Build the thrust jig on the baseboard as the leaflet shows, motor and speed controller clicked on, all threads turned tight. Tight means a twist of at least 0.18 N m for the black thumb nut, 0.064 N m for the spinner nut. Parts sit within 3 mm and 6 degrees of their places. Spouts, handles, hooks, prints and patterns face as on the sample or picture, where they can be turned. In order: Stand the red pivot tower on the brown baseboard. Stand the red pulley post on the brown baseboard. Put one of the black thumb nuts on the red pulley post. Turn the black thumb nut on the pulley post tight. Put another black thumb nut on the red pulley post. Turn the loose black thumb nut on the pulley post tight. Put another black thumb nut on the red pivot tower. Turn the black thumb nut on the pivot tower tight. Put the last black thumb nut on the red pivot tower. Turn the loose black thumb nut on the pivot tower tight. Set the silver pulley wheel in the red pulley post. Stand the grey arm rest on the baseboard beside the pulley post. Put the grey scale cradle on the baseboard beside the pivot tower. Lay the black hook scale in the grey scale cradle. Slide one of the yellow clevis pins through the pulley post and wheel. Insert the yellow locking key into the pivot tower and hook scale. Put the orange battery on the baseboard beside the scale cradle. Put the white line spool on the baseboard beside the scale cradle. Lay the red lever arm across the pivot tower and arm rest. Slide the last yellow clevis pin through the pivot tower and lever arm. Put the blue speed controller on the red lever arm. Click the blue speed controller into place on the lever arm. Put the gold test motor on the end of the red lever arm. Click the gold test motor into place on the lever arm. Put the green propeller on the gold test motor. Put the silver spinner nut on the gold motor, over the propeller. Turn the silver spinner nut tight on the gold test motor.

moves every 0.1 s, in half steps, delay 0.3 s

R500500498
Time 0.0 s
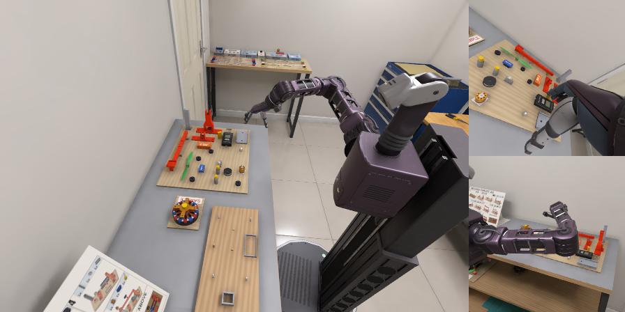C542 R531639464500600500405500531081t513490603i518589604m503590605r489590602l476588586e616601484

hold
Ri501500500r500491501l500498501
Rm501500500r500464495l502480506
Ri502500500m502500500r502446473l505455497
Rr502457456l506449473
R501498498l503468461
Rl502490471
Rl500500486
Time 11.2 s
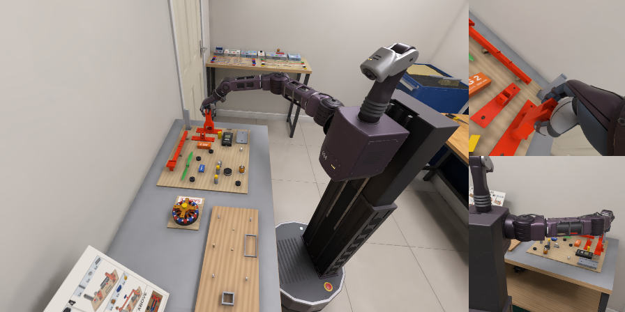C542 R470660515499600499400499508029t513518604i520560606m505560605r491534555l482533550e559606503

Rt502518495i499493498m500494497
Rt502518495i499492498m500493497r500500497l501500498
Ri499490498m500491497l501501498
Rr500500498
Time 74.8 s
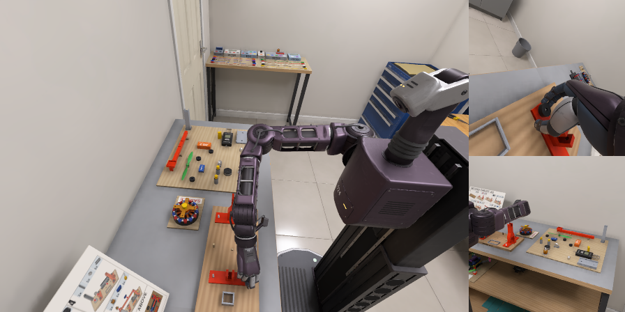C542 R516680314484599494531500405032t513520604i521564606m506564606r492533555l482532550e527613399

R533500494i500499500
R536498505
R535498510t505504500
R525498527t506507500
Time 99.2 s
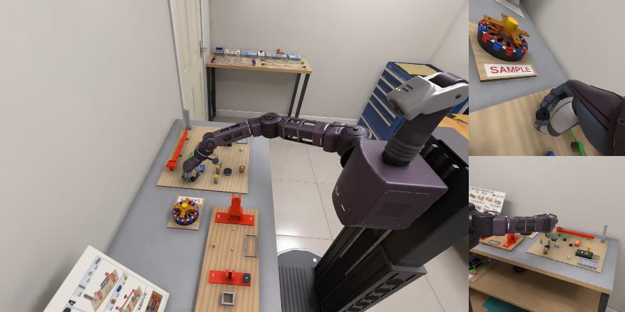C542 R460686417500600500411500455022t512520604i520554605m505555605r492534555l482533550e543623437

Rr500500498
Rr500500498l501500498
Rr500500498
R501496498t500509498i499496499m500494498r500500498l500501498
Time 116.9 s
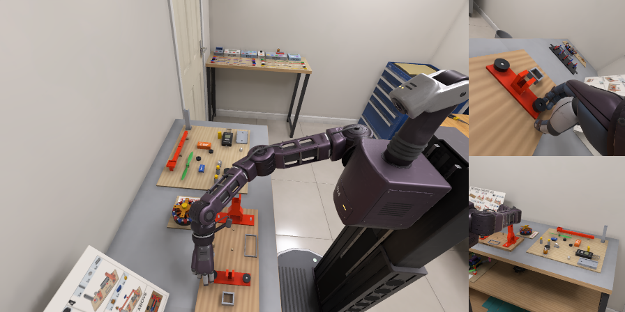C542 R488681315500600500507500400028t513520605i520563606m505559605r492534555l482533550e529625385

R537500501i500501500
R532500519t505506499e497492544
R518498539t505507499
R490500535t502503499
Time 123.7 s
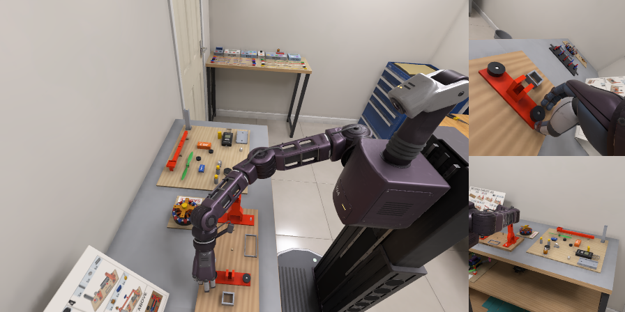C542 R490681312500600500507500400029t510517605i520558605m505559605r492534555l482533550e529625383

R485498516500494500500t504507499
R486500510500484500500
R496502501500480500500t499500500
R501500498500486500500
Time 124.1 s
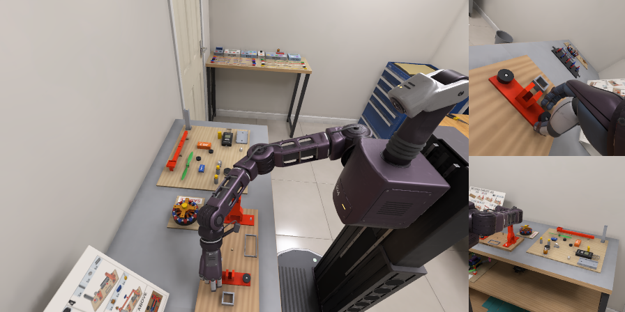C542 R493681313500600500507500400029t513518605i520559605m505559605r492534555l482533550e529625388

Rt498498500
hold
hold
hold
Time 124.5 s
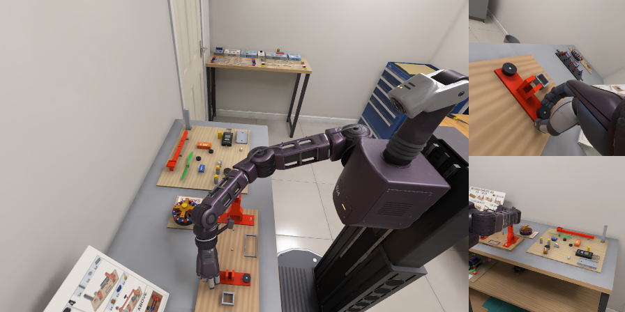C542 R491681314500600500517500401026t514520604i520559605m505559605r492534555l482533550e529626384

R502498500t500504500i500496500m500496500
R500496500500502500500
Rt500504500i500496500m500496500
R500498500500504500500t500501500i500499500m500501500
R502498500500516500500t500508498i499496499m500496499l500500499e496488517
R502498500500532500500t501517495i499491498m500491497r500500498l501500498
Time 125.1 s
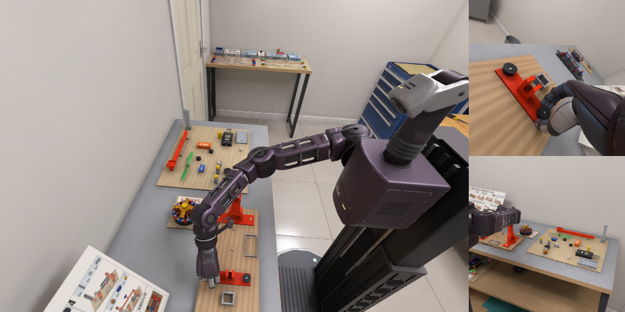C542 R491681314500600500517500401023t513522604i520557605m505557605r492534555l482533550e529626384

R502498501500542500500t502520493i498490497m500490496
R502498500500544500500t502515495i499492497m500493497r500500498l501500498
R500498500500544500500t503516495i498491497m499491497r500500498l501500498
R500498500500542500500t504518494i498489497m499490496r500500498
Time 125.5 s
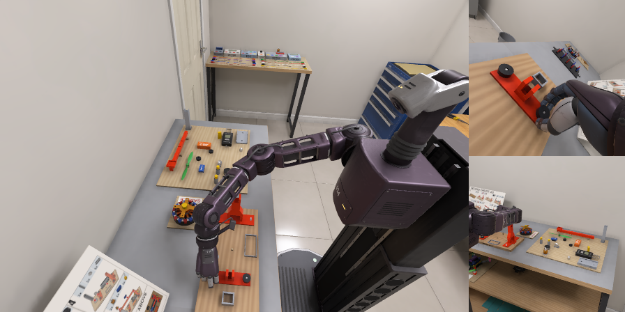C542 R491681314500600500506500400020t512524604i520556605m505556605r492534555l482533550e528624387

R500498500500542500500t504519493r500500498l500500498
R500498500500544500500t505522493i498488497m500489496r500500498l500500498
R500498500500546500500t505523492i498488496r500500498l500500498e494462500
R500498500500544500500t506523492r500500498l500500498
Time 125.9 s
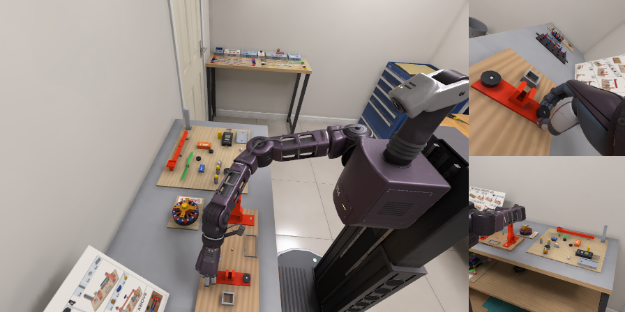C542 R491681314500600500477500403018t511524604i520555605m505555605r492534552l483533547e528621393

R500498500500544500500t507523491m499488495r500500498l500501498
R498498500500542500500i497488496r500501498
R498498500500530500500
hold
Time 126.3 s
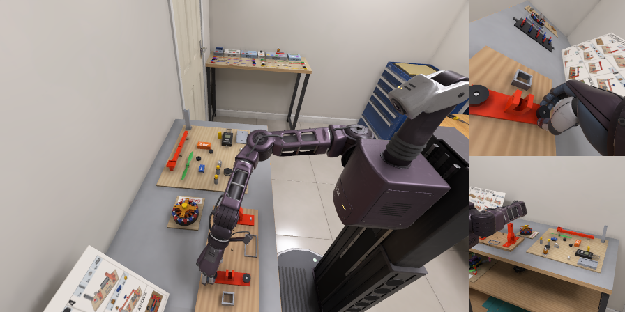C542 R492681314500600499450500413018t510525604i521554605m506556605r492534550l482533545e527614393

hold
Rt509523491r499501499l500501499
hold
Rt505512497i499494498m500494498
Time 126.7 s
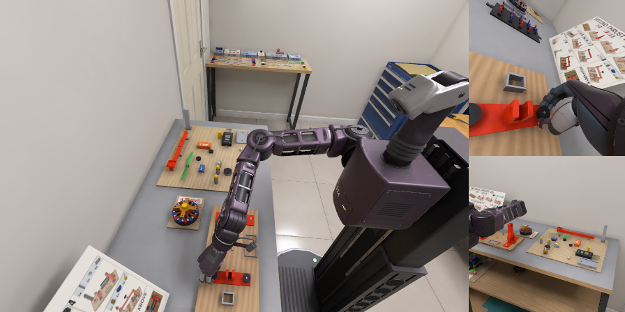C542 R492681314500600499434499425018t510525604i521554605m505555605r492535548l482534543e526614392

Rt499500500i500499500m500499500r501499501l500499501
Rt500498500i500502500m500502500
Rt500496500i499504500m500504500
Rt501493500i499508500m500508500r500500502l500500501
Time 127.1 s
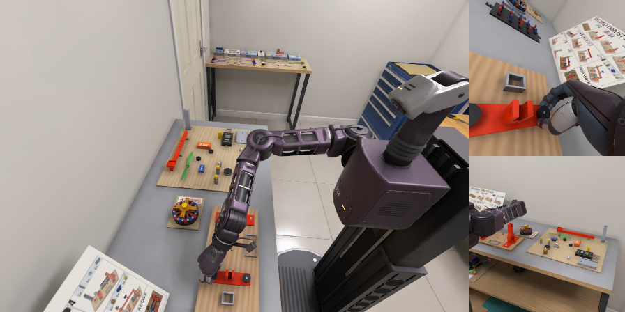C542 R492681314500600499434499425018t510524604i521554605m505556605r491536547l482535543e526614392

Rt502493500i499507500m500505500r499499503l500499503
Rt502496500i500504500
Rt502499500r500500505l501500504
Rr500500504l501500503
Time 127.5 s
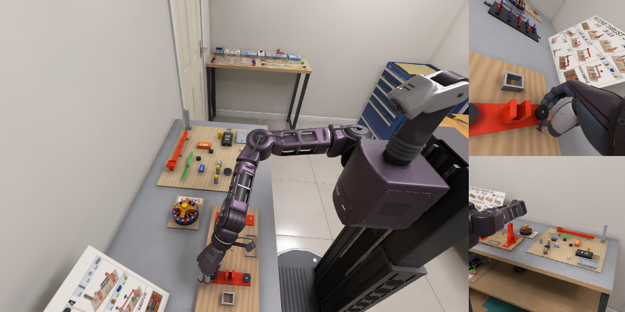C542 R491681314500600499434500425030t510519604i520561605m505562605r492534549l482534544e526614392

hold
Rr500500502l500500502
hold
hold
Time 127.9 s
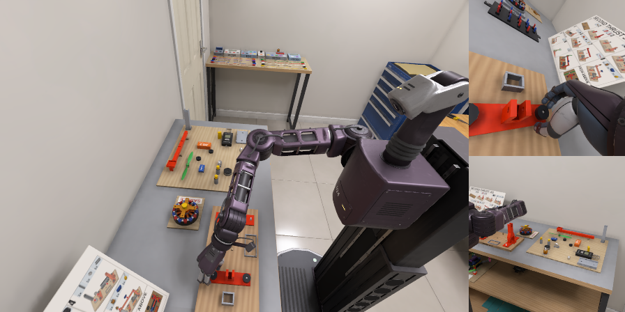C542 R491681314500600499434500425034t512516604i520563605m505562605r492534554l482533549e526614392

R501484506
R501470518500502500500
R496466549502508501500
R491472581502516501500
R487476602502518501500e511472584
R485478611502520501500e516470587
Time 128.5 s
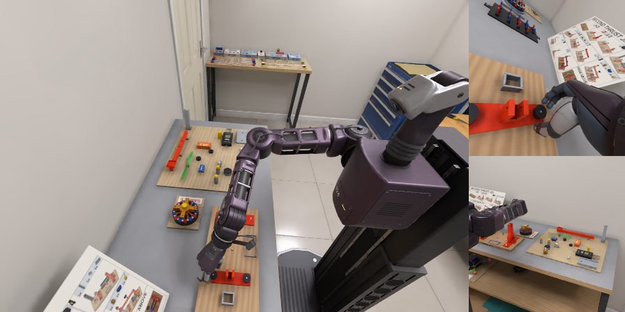C542 R491678316500600499434500425034t512516604i520563605m505562605r492534556l482533550e526612394

R483478614503520503500
R485480611505520503500
R481480612505520503500
R479482613505520503500
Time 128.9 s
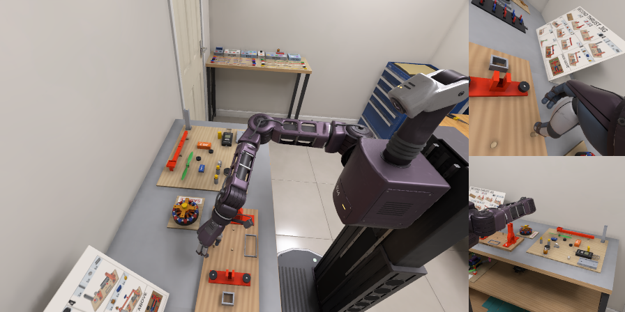C542 R488673334499600501425500433034t512516604i520563605m505562605r492534556l482533550e528607409

R477482613505518503500e536478569
R478484611504518501500e536476561
R476488611505518503500
R476492609507516502500
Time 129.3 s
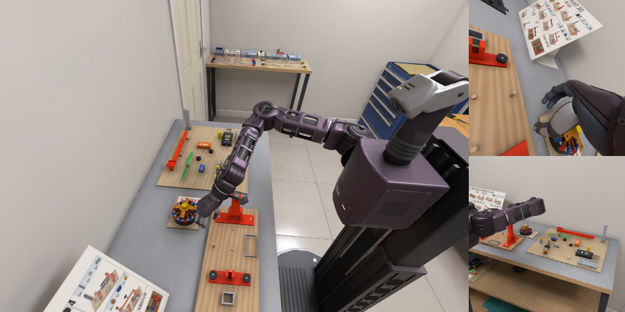C542 R484670357497600504417499444034t512516604i520563605m505562605r492534556l482533550e534604426

R474496612507516502500
R474498612506516500500
R475502614504514501500e532498537
R474504612505514503500e531498533
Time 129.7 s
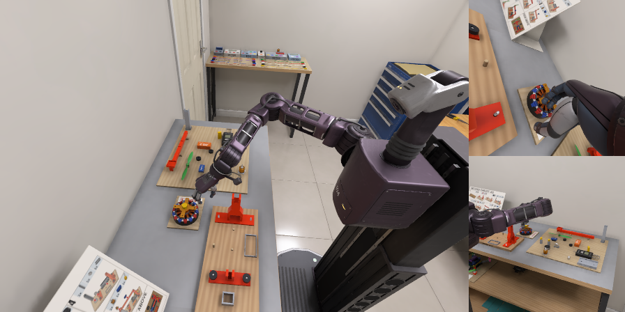C542 R479667379496600507411499454034t512516604i520563605m505562605r492534556l482533550e541601437

R474508612505514503500e525502527
R476512611505512503500e522510523
R476516611504512501500e519510518
R479518613504512501500
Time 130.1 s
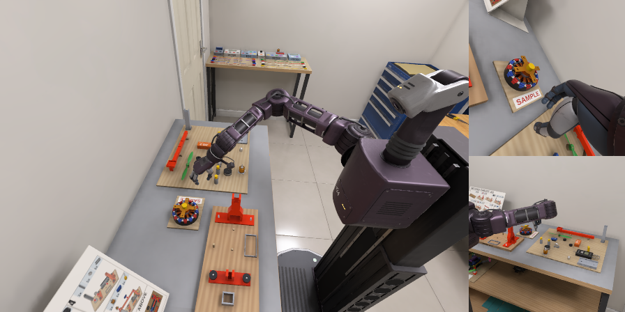C542 R474668402496599510407500463034t512516604i520563605m505562605r492534556l482533550e548601445

R478518611504510501500
R478520611504510501500
R480522608504510501500
R482526599505510503500
